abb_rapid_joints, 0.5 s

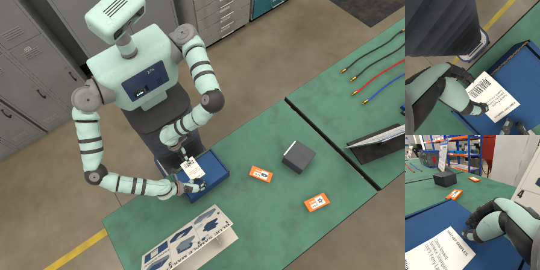R joints 44 38 -74 80 115 -21 4, 428 -27 98, -31 62 -72, 89 46 1, 10, tips 13 29 105, 18 50 105, 3 53 106. L joints 90 6 -116 103 -140 68 114, 312 -27 119, 79 3 -62, 62 5 79, 49, tips 13 -11 105, 18 -71 105, 3 -75 105. Torso joints 452. Base. Camera 796 -105 1320, -41 16 -90, 55 83 -11
T_ROB_R: MoveAbsJ [43.5,37.9,-73.7,79.6,114.5,-20.7,3.6], vmax, fine, tool0;
T_ROB_R: g_MoveTo 10.0;
T_ROB_R: Set_thumb [12.9,28.8,104.6];
T_ROB_R: Set_index [17.5,49.9,105.2];
T_ROB_R: Set_middle [3.4,53.0,106.1];
T_ROB_L: MoveAbsJ [90.1,6.0,-115.9,102.9,-139.6,68.0,114.4], vmax, fine, tool0;
T_ROB_L: g_MoveTo 49.0;
T_ROB_L: Set_thumb [12.6,-11.0,104.5];
T_ROB_L: Set_index [17.6,-70.5,105.3];
T_ROB_L: Set_middle [3.0,-74.8,105.0];
Set_torso [451.7];
Set_base [0.0,0.0,0.0];

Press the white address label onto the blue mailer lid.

T_ROB_R: MoveAbsJ [43.0,36.8,-73.4,77.9,115.2,-21.8,2.8], vmax, fine, tool0;
T_ROB_R: g_MoveTo 17.0;
T_ROB_R: Set_thumb [12.7,29.1,104.3];
T_ROB_R: Set_index [17.5,50.7,105.4];
T_ROB_R: Set_middle [0.2,66.3,111.0];
T_ROB_L: MoveAbsJ [89.4,6.1,-116.1,101.6,-139.2,67.2,113.5], vmax, fine, tool0;
T_ROB_L: g_MoveTo 29.5;
T_ROB_L: Set_thumb [12.6,-26.3,104.6];
T_ROB_L: Set_index [17.7,-67.5,105.4];
T_ROB_L: Set_middle [3.3,-65.3,104.9];
Set_base [-0.2,-0.1,0.0];
